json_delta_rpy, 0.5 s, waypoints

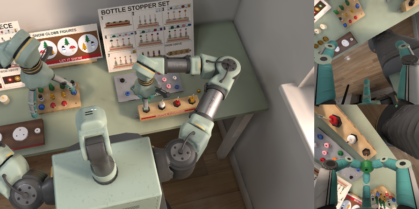R 389 -186 140, 0 0 -100, -31 95 0, 27, tips 0 -22 132, 19 10 132, -18 10 132. L 351 153 375, 0 0 -100, 0 -100 0, 142, tips 0 82 147, 71 -41 147, -71 -41 147. Base. Camera -248 -54 1315, 45 -13 -88, -22 -98 3

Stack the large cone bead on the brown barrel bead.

{"right": {"position": {"x": 0.5, "y": -0.6, "z": -25.2}, "rotation": {"roll": 0.0, "pitch": 0.0, "yaw": -0.1}, "grip": 0.09, "thumb": {"thumb_x": 0.0, "thumb_y": 7.0, "thumb_z": -4.0}, "index": {"index_x": -9.0, "index_y": -5.9, "index_z": -5.9}, "middle": {"middle_x": 9.1, "middle_y": -5.9, "middle_z": -6.0}}, "left": {"position": {"x": 0.1, "y": -0.1, "z": 0.0}}, "base": {"forward": 0.1, "left": 0.0, "turn_left": 0.0}}
